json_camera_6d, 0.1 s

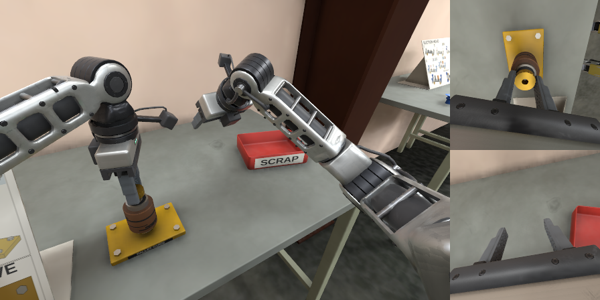R -41 -76 569, -42 25 88, 83 -30 48, 66. L -175 78 428, 0 85 53, 21 52 -83, 33. Base. Camera 414, 0 -85 -53
{"right": {"position": [-0.041, -0.076, 0.569], "rotation": [-0.377, -0.923, 0.079, 0.827, -0.297, 0.478], "gripper": 0.066}, "left": {"position": [-0.175, 0.078, 0.428], "rotation": [0.977, -0.113, 0.180, 0.213, 0.517, -0.829], "gripper": 0.033}, "base": [0.000, 0.000, 0.000]}

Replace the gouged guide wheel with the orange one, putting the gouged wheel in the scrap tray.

{"right": {"position": [-0.040, -0.076, 0.569], "rotation": [-0.377, -0.923, 0.079, 0.827, -0.297, 0.477], "gripper": 0.066}, "left": {"position": [-0.175, 0.075, 0.427], "rotation": [0.836, -0.291, 0.465, 0.549, 0.442, -0.710], "gripper": 0.000}, "base": [0.000, 0.000, 0.000]}
